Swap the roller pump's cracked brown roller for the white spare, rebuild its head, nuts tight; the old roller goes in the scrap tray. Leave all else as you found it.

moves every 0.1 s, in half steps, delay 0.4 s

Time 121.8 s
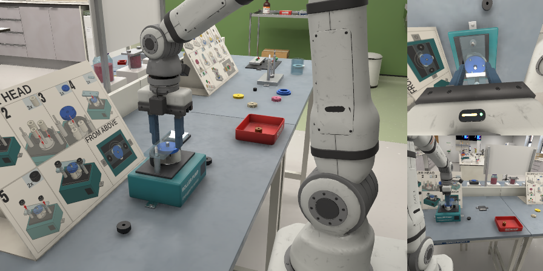C523 R479595456500600500594500465047e548495410

hold
hold
hold
hold
hold
R500490500
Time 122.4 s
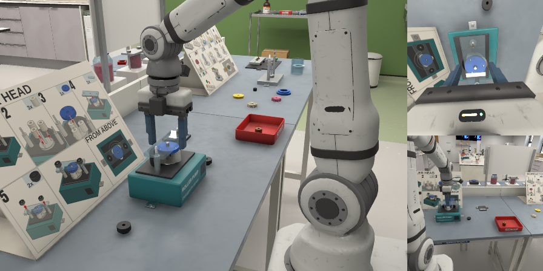C523 R479595456500600500594500465065e547495410

R503478501500500500478
R508458510500494500500
R516446522500488500500
R533446543500482500500
R550458563500476500500
R557488575500470500500
R560520576500468500500
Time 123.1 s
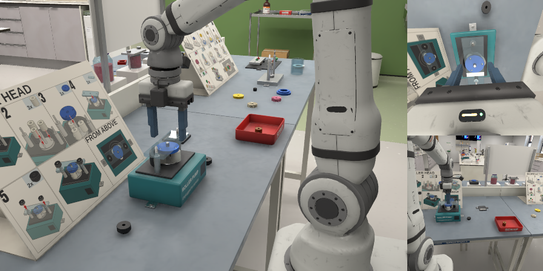C523 R480589457500600500595500467055e549494409

R552552568499468498500
R544572556501466497500
R532588542501468497500
R524592532502472499500
R518584521500478500500
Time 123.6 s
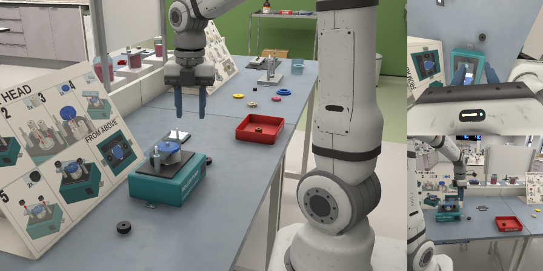C523 R494587476499600499600501494043e551494411

R513568512500484500500
R506546506502490499500
R503526503502494499500
R501512502
hold
